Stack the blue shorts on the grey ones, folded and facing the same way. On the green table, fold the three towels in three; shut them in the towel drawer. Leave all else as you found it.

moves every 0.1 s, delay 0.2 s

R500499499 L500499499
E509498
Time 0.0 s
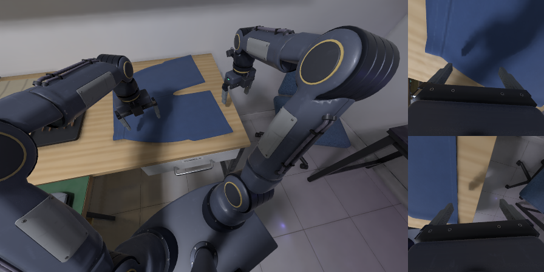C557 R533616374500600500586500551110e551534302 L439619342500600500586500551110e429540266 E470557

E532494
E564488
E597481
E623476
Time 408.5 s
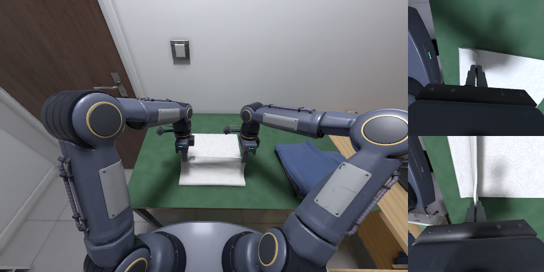C549 R543645338500596473503527596003e589557299 L478645340500596473502527596003e448544297 E500549

R500521514491500500500 L500520513491500501500
R500517508494500500500 L499516508494500500500
R500513503497500500500 L499513503496500500500
R500509500498500500500 L499510500498500500500
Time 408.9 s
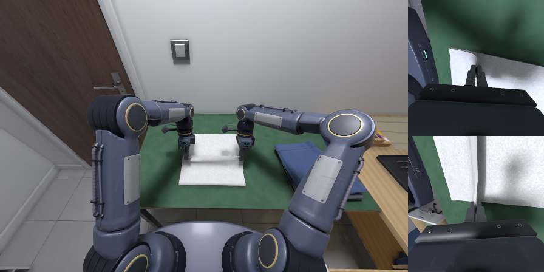C549 R543655346500591459503541591003e587568312 L478655347500591459502541591003e453555310 E500549

R500509500498500500500 L500510500498500500500
hold
R499501499 L499501499
hold
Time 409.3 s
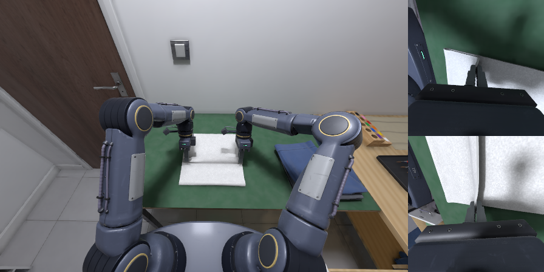C549 R543660346500590456503544590003e586573315 L478660348500590456502544590003e454560315 E500549

hold
R500500499
R500500499500500500515 L500500499500500500515
R500500500500500499506 L500500500500500500505
R500499501500500499511 L500500501501500500511
R500500501501500500500 L499500501
R500500501501500500518 L499500501501500500513
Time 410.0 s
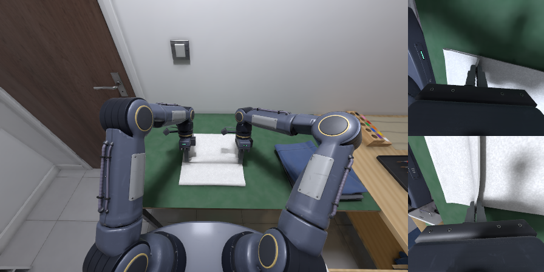C549 R543660347500590456503544590003e586573316 L478660348500590457502543590003e454560315 E500549

R500499501501500500500 L500500501
R499499502501500500507 L500500502501500500508
R499500502502500500500 L500499502502500500500
R499500502 L499499502
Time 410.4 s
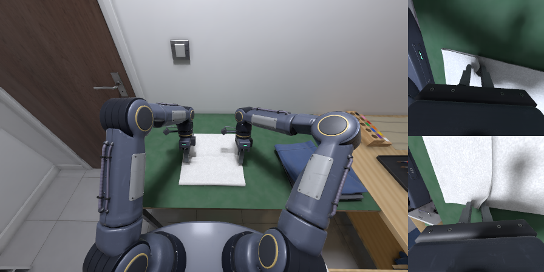C549 R543660348500590457503543590021e586573316 L478660349500591458502542591021e454560315 E500549

R500499505503500500500 L499499505503500500500
R500499509504500500500 L500500509504500500500
R500499511505500500500 L500499511505500500500
R500499511505500500500 L500499511505500500500
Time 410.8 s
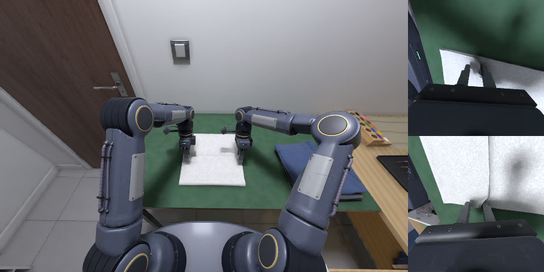C549 R543660349500591459503541591027e586573316 L478660350500591460502540591028e454560315 E500549

R500498510506500500500 L500498510506500500500
R500496510507500500500e502500499 L500497510507500500500
R499496510507500500500 L500496510507500500500
R500495512507500500506 L500495511507500500506
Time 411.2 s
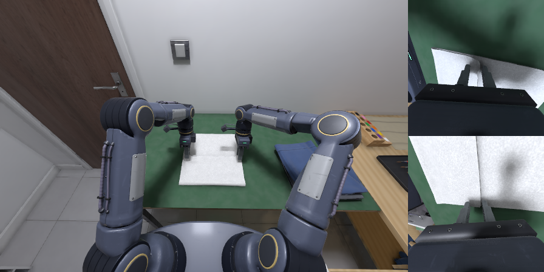C549 R543660354500594467503533594027e585572315 L478660356500595467502533595028e455559314 E500549

R500490515509500500500 L499490515509500500500
R500484519511500500512 L499484519511500500512
R500480520512500499500 L500480521512500500500
R499481522512500499506 L500481522512500500518
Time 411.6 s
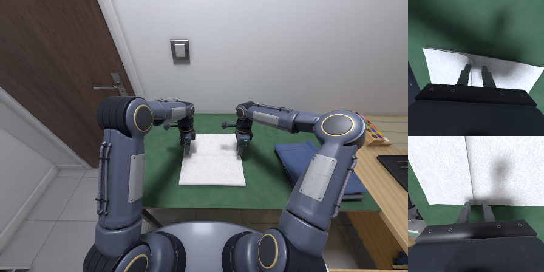C549 R543657360500598478503522598027e586571314 L478658361500598478502522598028e455557312 E500549

R499484527513500500500 L500484527513500500500
R500489532514500500506 L500489532514500500506
R501491534514500500500 L500491534514500499500
R500491532513500500500 L500491532513500499500
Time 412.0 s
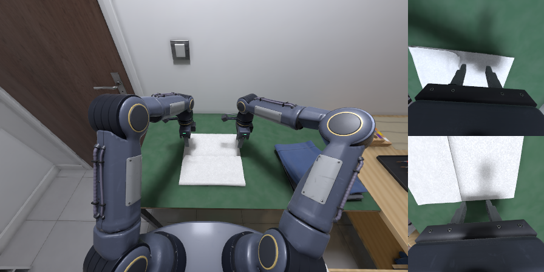C549 R543651369500600493503507600046e585566311 L478651370500600494502506600046e455554309 E500549

R500494519509500500500 L499494519508500500500
hold
L500499499501500500500
R499499499
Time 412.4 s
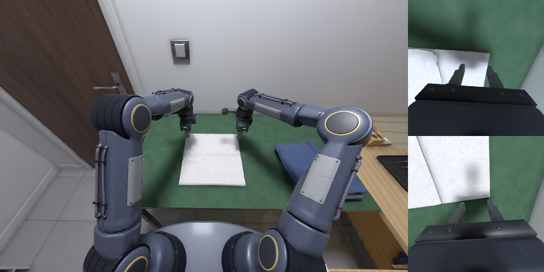C549 R543647383500599513503487599052e583566312 L478647384500599513502487599052e456554309 E500549

R499501500499500499500 L500502500
R499512506496499499500 L499513506497500500500
R499524513493499500503 L499525513493500500503
R498532517491499500500 L500531516490499500503
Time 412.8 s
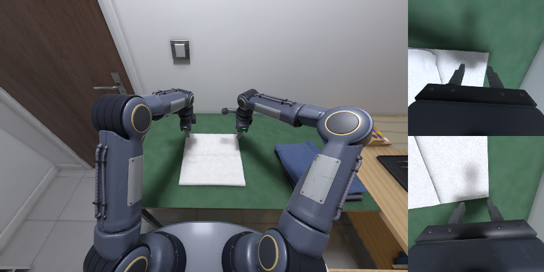C549 R543647383500599514503486599052e583566312 L478647385500599514502486599052e456554309 E500549

R498530516491500500500 L500529515491499500503
R499520508495500500496 L500520508495500500503
R500511501e499513507 L500511501499500500495
R500507499 L500507498
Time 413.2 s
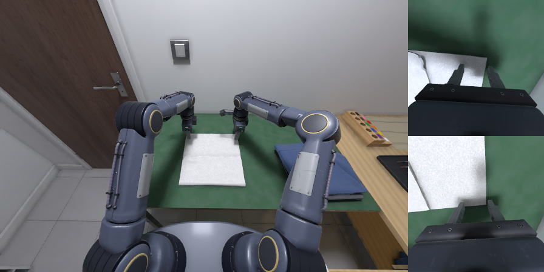C549 R542657389500600503501497600055e578578322 L478658390500600503501497600055e458568320 E500549

R500508499500500500505 L499507499
R499508499 L499509500500500500505
R499507499 L500508499
R500504499 L500504499
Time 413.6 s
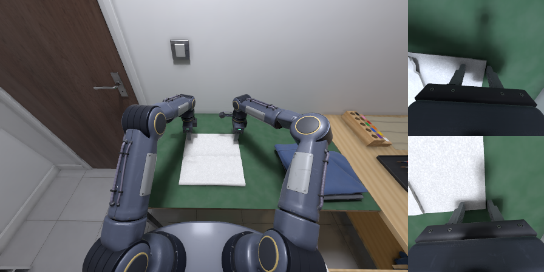C549 R542664390500600500501500600050e578582324 L478663392500600500501500600050e459571323 E500549

hold
hold
L500504499
hold
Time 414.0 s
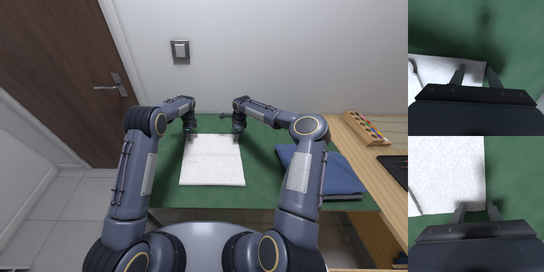C549 R543665391500600499501501600050e578583325 L478665392500600500501500600050e459572324 E500549

hold
R499504498501500500494 L500504498500500500495
R499503497501500500490 L500504497501500500490
R499503496 L500504496
R500503496500500500490 L500504497501500500490
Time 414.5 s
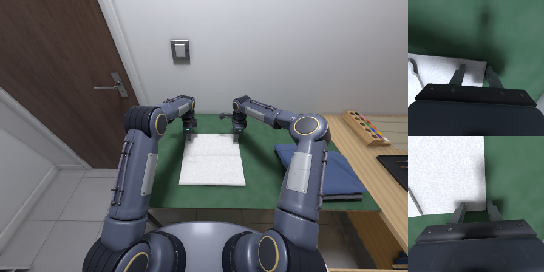C549 R543665391500600500501500600050e578583325 L478665392500600499501501600049e459572324 E500549

R500503497 L500504497
R500503498501500500492 L500504499501500499495
R500503496 L499503498
R500503497501500500494 L499503498501500500493
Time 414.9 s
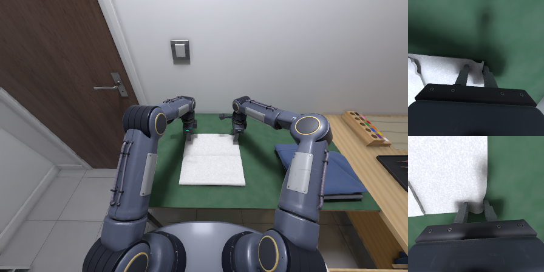C549 R542665390500600499501501600035e578582325 L478665391500600499501501600033e459571323 E500549

R500503496 L500503497
R500503497500500500494 L500503498501500500494
R500503496 L500503497
R500503498500500500494 L500503498501500500494
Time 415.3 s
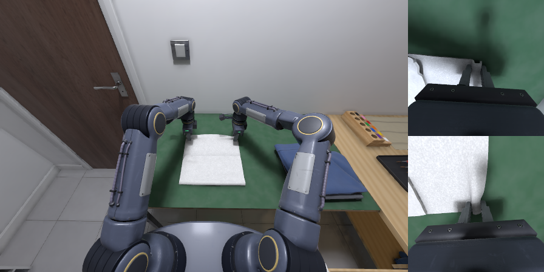C549 R542665388500600500501500600022e579581324 L478665389500600499501501600022e459570323 E500549

R500503496 L500503497
R500503497501500500495 L500503497501500500494
R500503496 L500503496
R500503495500500500494 L499503496500500500494
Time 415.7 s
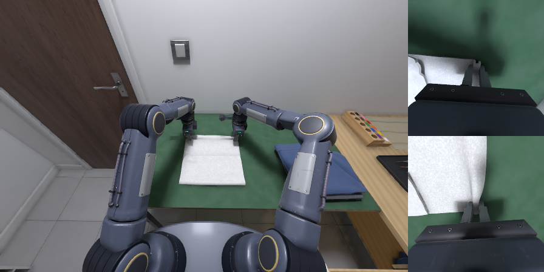C549 R542665387500600499501501600011e579581323 L478665388500600499501501600011e459569322 E500549

R500503494500500500494 L499503495500500500494
R500503495 L499503495500500500495
L500503495500500500495
hold
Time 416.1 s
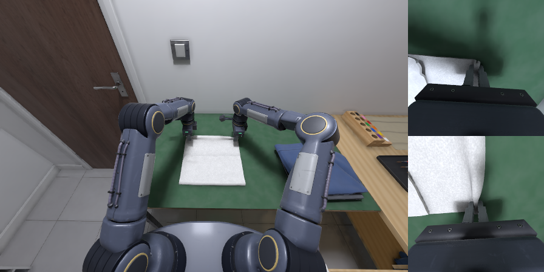C549 R542665386500600501501499600008e580579322 L478665388500600500501500600009e458568321 E500549

hold
R500491494 L499492494
R500480493 L499480492
R499472494 L499472494
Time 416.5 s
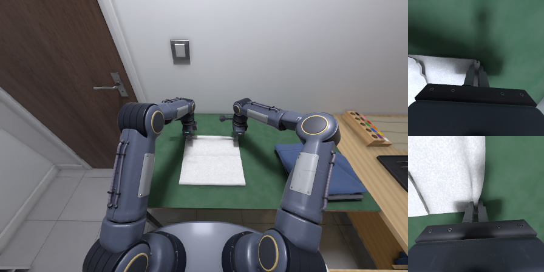C549 R542664386500600501501499600009e580579322 L478664387500600501501499600008e458567320 E500549

R499471494 L500471494
R499473489 L500473489
R499475482501500500500 L499475483502500500500
R500475479503500500500e509481482 L499475479
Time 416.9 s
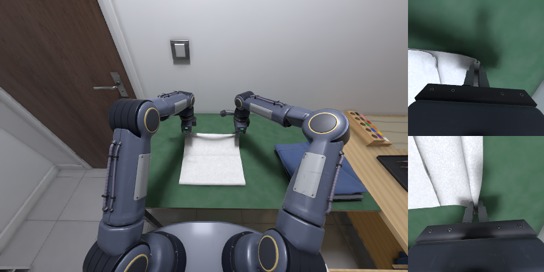C549 R542653383500600500501500600009e581573318 L478653384500600501501499600009e457562316 E500549

R500475478503500500500e509482481 L499476478502500500500
R499480474503501500500 L500480473503500500500
R499485469504500500500 L499485468504500500500
R499487466504500500500 L499487466504500500500
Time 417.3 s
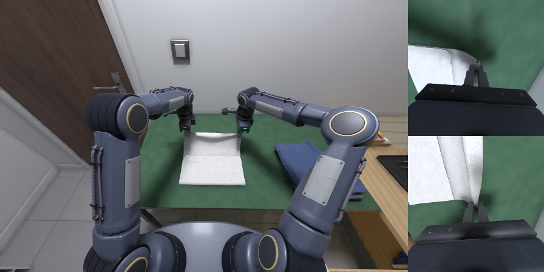C549 R542644376500600504501496600009e584565310 L478644377500600503501497600009e455552307 E500549

R499488465504500500500 L499489466504500500500
R499496465504500500500 L499496465505500500500
R499503465505500500500 L499504465505500500500
R499507465505500500500 L499508464504500500500
